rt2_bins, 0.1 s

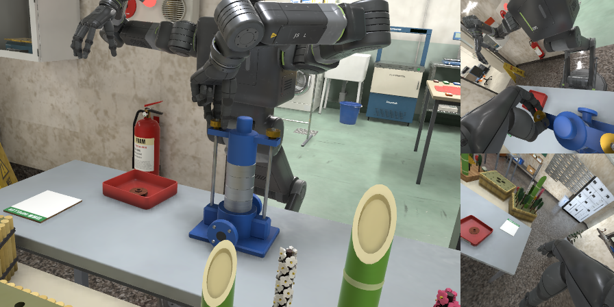R 292 -339 323, 0 0 -100, 100 0 0, 96, tips 15 -12 123, 21 106 124, 4 106 125, -13 107 122, -28 104 102. L 473 187 250, 0 -1 -100, 61 79 0, 15, tips 25 -32 123, 22 -63 125, 5 -60 124, -10 -42 56, -22 -42 51. Base. Camera 1185 612 455, -83 -45 -31, -50 86 7

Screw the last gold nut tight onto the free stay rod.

0 128 128 128 128 128 128 0 128 128 128 128 128 128 128 128 128 128 128 128 128 128 128 128 128 128 129 128 128 254 134 140 134 129 122 130 128 124 130 128 129 128 128 128 128 128 128 128
